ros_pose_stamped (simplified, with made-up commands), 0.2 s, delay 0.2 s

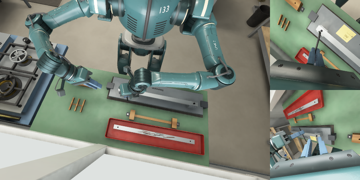R 410 -187 219, 1 62 -78, -1 -78 -62, 22. L 416 -45 166, 4 -28 -96, -36 89 -28, 4. Base. Camera 610 -11 770, -36 1 -93, -14 99 6
right_pose: {position: {x: 0.4104, y: -0.1867, z: 0.2190}, orientation: {x: -0.944, y: 0.007, z: -0.001, w: 0.330}}
right_gripper: {position: 0.0221}
left_pose: {position: {x: 0.4161, y: -0.0448, z: 0.1658}, orientation: {x: 0.186, y: -0.972, z: 0.143, w: 0.008}}
left_gripper: {position: 0.0039}
base: {forward: 0.0000, left: 0.0000, turn_left: 0.000}

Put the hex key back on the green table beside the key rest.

right_pose: {position: {x: 0.4075, y: -0.0995, z: 0.2079}, orientation: {x: -0.929, y: 0.006, z: -0.002, w: 0.370}}
left_pose: {position: {x: 0.4332, y: -0.0447, z: 0.1738}, orientation: {x: 0.045, y: -0.944, z: 0.327, w: 0.002}}
left_gripper: {position: 0.0000}
